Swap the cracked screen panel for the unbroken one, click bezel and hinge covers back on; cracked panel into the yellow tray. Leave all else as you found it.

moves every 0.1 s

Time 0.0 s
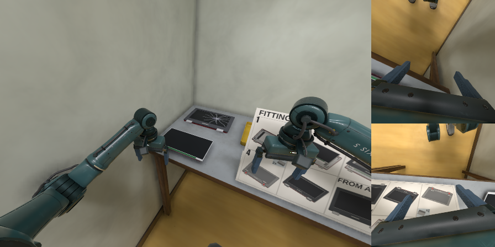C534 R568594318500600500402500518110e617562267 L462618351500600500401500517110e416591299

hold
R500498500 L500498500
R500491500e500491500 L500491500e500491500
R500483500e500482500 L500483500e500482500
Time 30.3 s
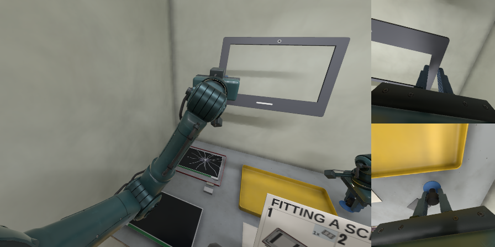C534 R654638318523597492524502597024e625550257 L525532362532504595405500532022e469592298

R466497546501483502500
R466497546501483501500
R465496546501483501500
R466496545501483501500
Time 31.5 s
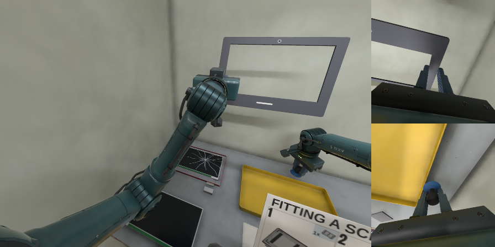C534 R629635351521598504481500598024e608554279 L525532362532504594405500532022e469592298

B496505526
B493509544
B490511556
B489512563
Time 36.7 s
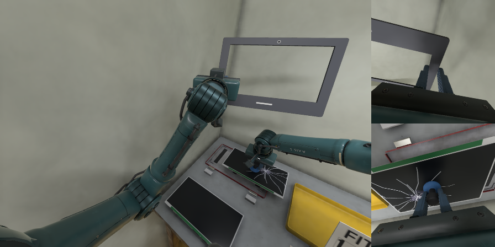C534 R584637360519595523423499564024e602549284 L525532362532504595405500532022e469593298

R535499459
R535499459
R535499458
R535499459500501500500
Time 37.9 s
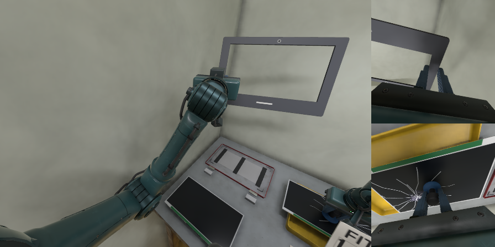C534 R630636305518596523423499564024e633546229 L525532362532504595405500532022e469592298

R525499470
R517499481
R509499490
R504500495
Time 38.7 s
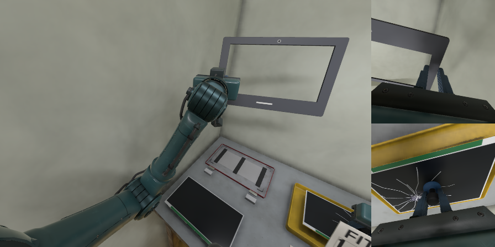C534 R639636295519596523423500564024e633547217 L525532362532504595405500532022e469592298

hold
hold
R500505500
R501511500
R502519500
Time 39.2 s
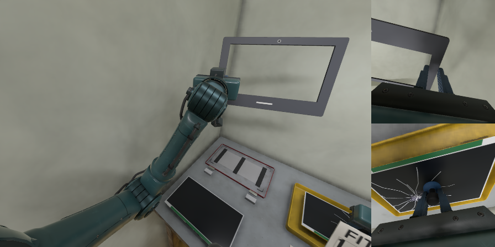C534 R639639295519596523423500564024e633547219 L525532362532504595405500532022e469592298

R501523500
R500517500
R499508500499500499500
R499501501495501494500
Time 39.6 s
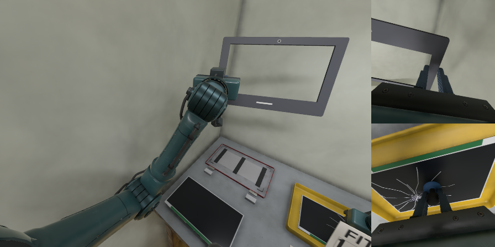C534 R639645296520596522424501564024e633548223 L525531362532504595405500532022e469592298

R499500501491500489500
R499500501488500486500
R500500500487500485500
R500501499489500486500
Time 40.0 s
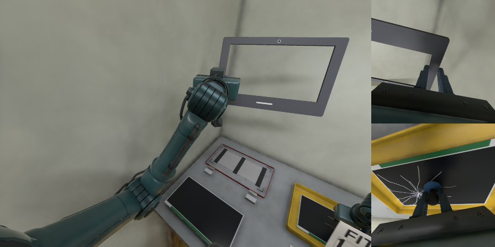C534 R639644297534594511425520563025e633549232 L525531362532504595405500532022e469592298

R500502499491500489500e496507522
R500502499495500494500
R500502499
R500502499499500500500
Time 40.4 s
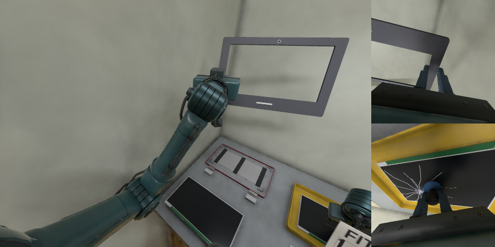C534 R639644297544590503428533561024e632550237 L525532362532504595405500532022e469592298

hold
hold
R500498499
R498494501
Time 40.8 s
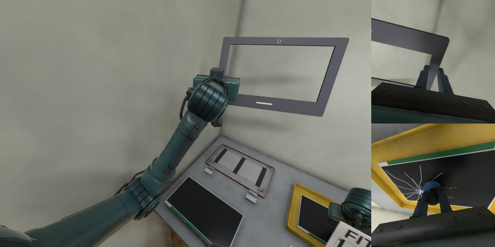C534 R638643296544590503428533561024e632550237 L525532362532504595405500532022e469592298

R487489510500498501500
R474487520500496503500
R463489528500495504500
R457493532500494504500
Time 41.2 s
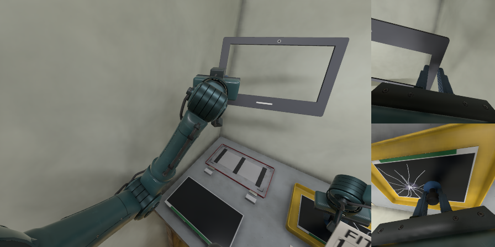C534 R626638306539592505423530557024e631549243 L525532362532504595405500532022e469592298

R454496534501493504500
R455497534501493505500
R454497533501493505500
R452497532501493505500
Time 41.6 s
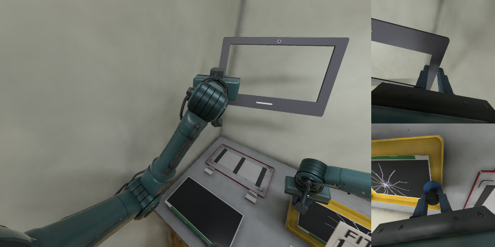C534 R606637320533594510416524548024e625550257 L525532362532504595405500532022e469592298

R450497529501493504500
R449497525502493504500
R447497520502492505500
R445496515502492505500
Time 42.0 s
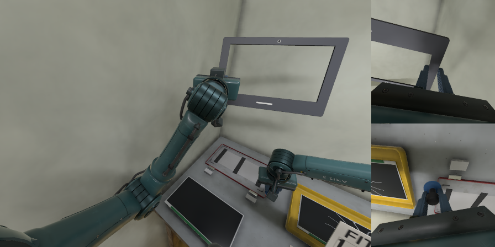C534 R584636330525596515410517539024e617552270 L525532362532504595405500532022e469592298

R445497509502492504500
R443497504502492504500e479502522
R444497498502493505500e480499520
R443496493502493505500e479501519
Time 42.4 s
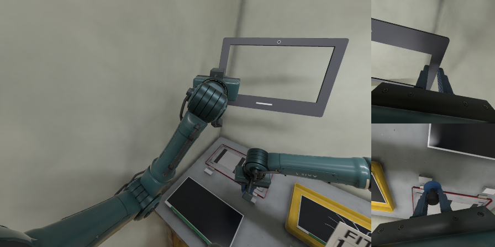C534 R560635331517596520405511530024e608553279 L525532362532504595405500532022e469592298

R446497488502493504500
R446497486502492503500
R446497484503493503500
R446496483503493504500
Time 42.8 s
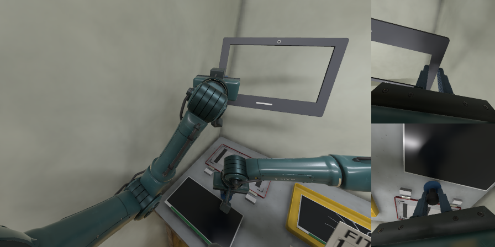C534 R536633324510596525402505519024e598555286 L525532362532504595405500532022e469593298

R446497483502493504500
R448499484502493503500
R459502487502495502500
R473504491502496502500
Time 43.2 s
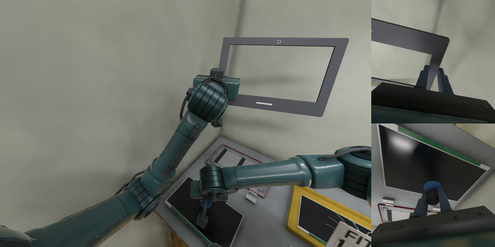C534 R517633318504596529401501511024e586558293 L525532362532504595405500532022e469593298

R486505495
R494505498
hold
hold
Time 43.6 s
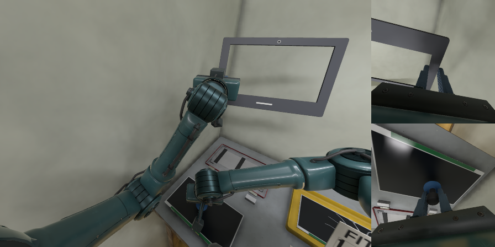C534 R514635317503596529400500509024e583560293 L525532362532504595405500532022e469593298

hold
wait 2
R503510499
R504519499
R503521499
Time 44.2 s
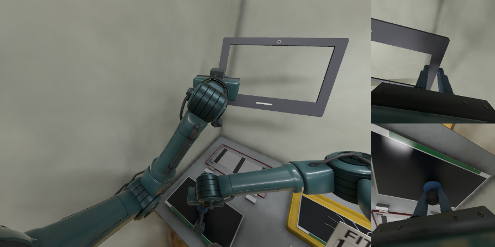C534 R515639317503596529400500509024e584562293 L525532362532504595405500532022e469593298

R501516500
R500510500
R500506500
hold
R500505500
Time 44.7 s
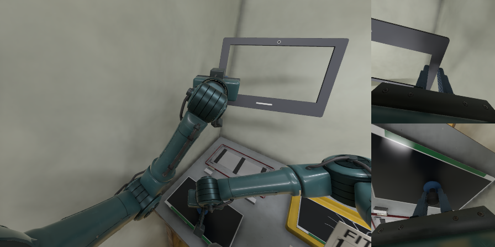C534 R516643317503595530400500509024e583564293 L525532362532504595405500532022e469593298

R500500500
R502494502
R509488509
R517485517
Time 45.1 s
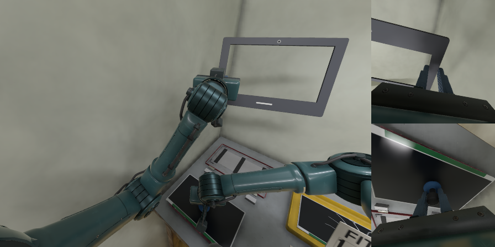C534 R518640320503596529400500509024e585562292 L525532362532504595405500532022e469592298

R526489526
R532495533
R536499537
R537500537
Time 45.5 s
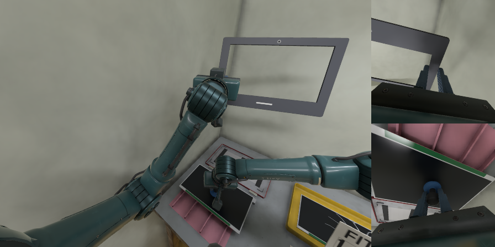C534 R530638332503596529400500509024e593558289 L525532362532504595405500532022e469592298

R538501537
R537501537
R537501537
R537502538
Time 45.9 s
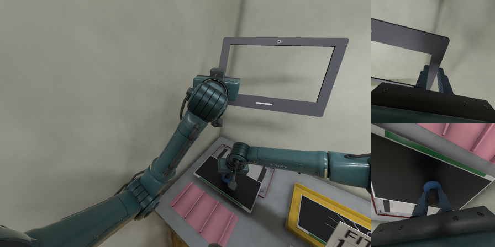C534 R548639350503596529400500509024e597557287 L525532362532504595405500532022e469592298

R537502537
R537502537
R537502537
R536503536
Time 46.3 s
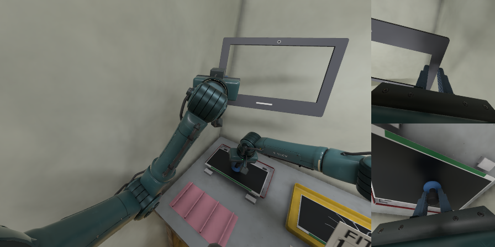C534 R564640366503596529400500509024e595559288 L525532362532504595405500532022e469592298

R529504530
R521506521
R511506511
R504506504
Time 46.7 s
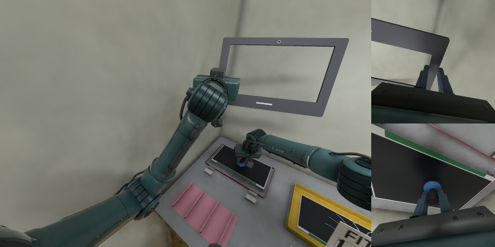C534 R572643374503596529400500509024e589563290 L525532362532504595405500532022e469592298

hold
hold
hold
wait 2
R500500500
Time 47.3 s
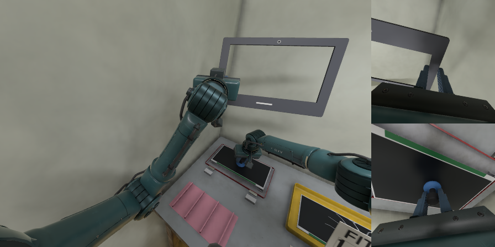C534 R572643374503595530400500509024e589564290 L525532362532504595405500532022e469593298

R499501499501500499500
R499503499
R500503500
R498502501
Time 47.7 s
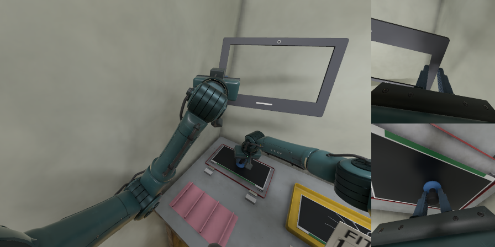C534 R572645374504595530400501509024e588564290 L525532362532504595405500532022e469593298

R497501502
R499501500
R500501498
R500500496
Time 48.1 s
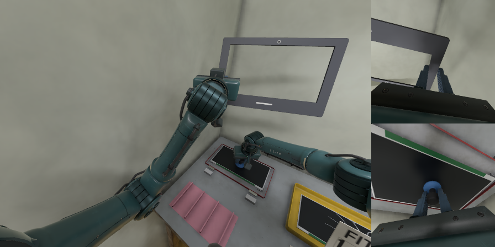C534 R571645374504595531400501509024e588565290 L525532362532504595405500532022e469593298

R498500496
R499500498499500501500
R499500500
R500500501
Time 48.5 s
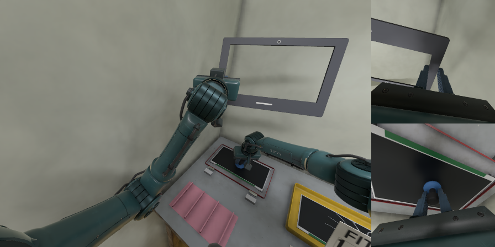C534 R571645373503595530400500509024e588565290 L525532362532504595405500532022e469593298

R501501502
hold
hold
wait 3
R500500501499500493500
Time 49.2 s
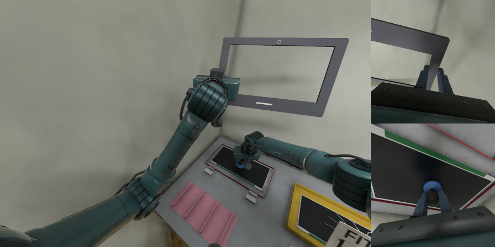C534 R571645373503595530400500509024e588565290 L525532362532504595405500532022e469593298

R499500501499500486500
R499500500498500481500
R499500500498500480500
R499502500498500483500
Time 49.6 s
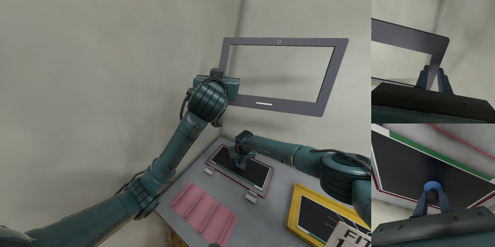C534 R571644374520594528402518509025e581563294 L525532362532504595405500532022e469593298

R499503499498500486500
R498501500499500493500
R499501500500500497500
hold
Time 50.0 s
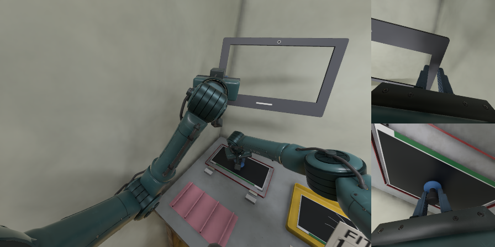C534 R570644374535590527406534509025e575563295 L525532362532504595405500532022e469593298

hold
hold
R500498500
R501492498500500501500
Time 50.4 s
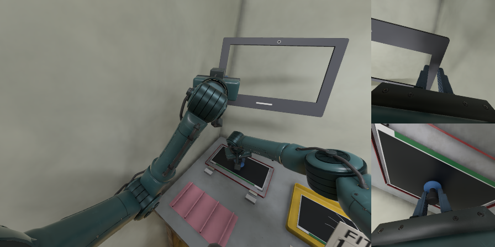C534 R570643374535590527406534509024e575563295 L525532362532504595405500532022e469593298

R505483490500503502500
R510475480501507503500
R515472470501511504500
R520471462501514504500
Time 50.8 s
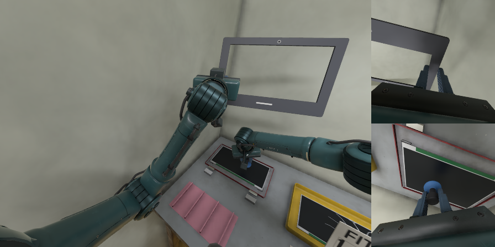C534 R575633364534591525407529521024e588554292 L525532362532504595405500532022e469593298

R522471458501515505500
R522471457501516505500
R522471457501516505500
R523471458501516504500
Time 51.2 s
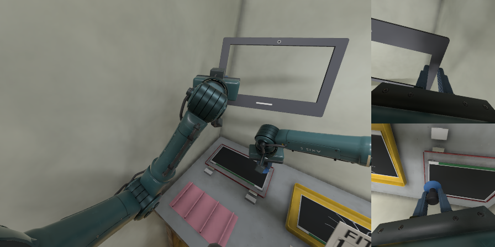C534 R584621346532593519412522542024e607545281 L525532362532504595405500532022e469593298

R526471459501517504500
R527472460501517504500
R529472462501517503500
R530471464501517503500
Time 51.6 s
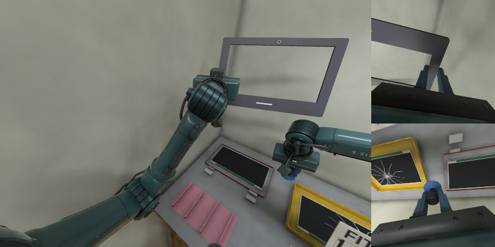C534 R596608329532594514424517563024e620539265 L525532362532504595405500532022e469593298

R532471465501517503500e521490460
R534470466501517503500e519492458
R534471468501516503500e515495460
R536471468501517502500
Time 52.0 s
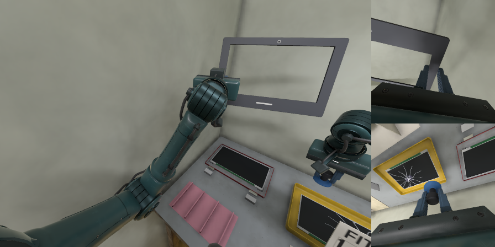C534 R611596315530595508441512580024e629536247 L525532362532504595405500532022e469592298

R537471469500517502500
R537471471500517502500
R539471472501517501500
R540471473501517501500
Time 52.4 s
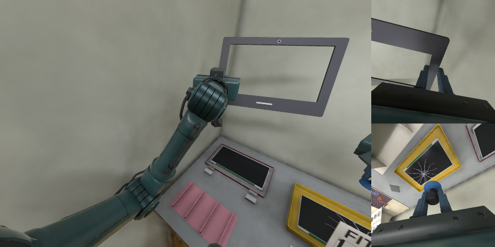C534 R627583303529596502462509592024e632537232 L525532362532504595405500532022e469592298

R539472474501516501500
R538472475500516501500
R533476478500514500500
R526481483500511500500
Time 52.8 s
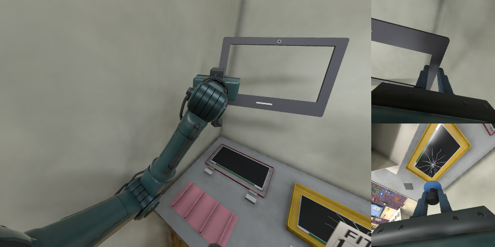C534 R642572293527596497483508598024e633539223 L525532362532504595405500532022e469592298

R515490491500506499500
R505497497
hold
hold
B500500499
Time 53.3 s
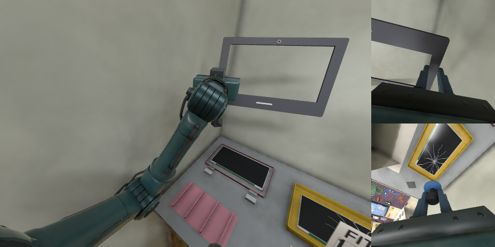C534 R644571291528596496486508599024e633539222 L525532362532504595405500532022e469592298

B502498490
B504495474
B507492456
B508489443
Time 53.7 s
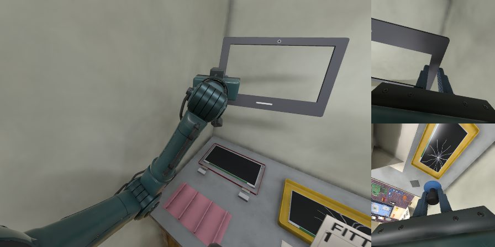C534 R644571291528596496486508599024e633539222 L525532362532504595405500532022e469592298

B510488437
B510488438
B508490444
B506492456
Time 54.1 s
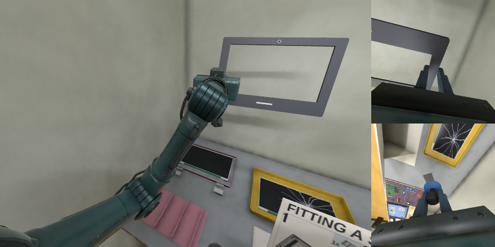C534 R644571291528596496486508599024e633539222 L525532362532504595405500532022e469592298

B504495473
hold
hold
hold
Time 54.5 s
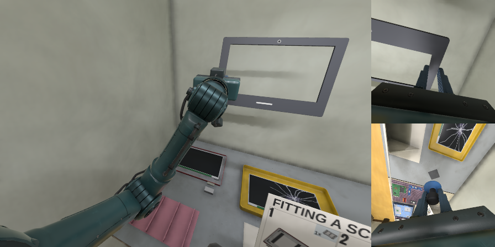C534 R644571291528596496486508599024e633539222 L525532362532504595405500532022e469592298

hold
hold
hold
hold
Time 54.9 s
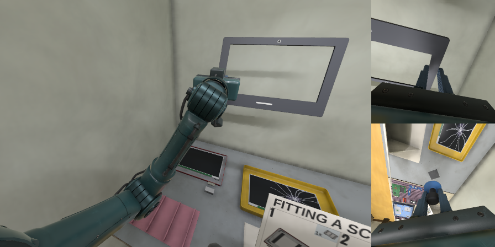C534 R644571291528596496486508599024e633539222 L525532362532504595405500532022e469592298

R502506497500502500500
R506514494500504500500
R511526489501508500500
R516537485502511500500
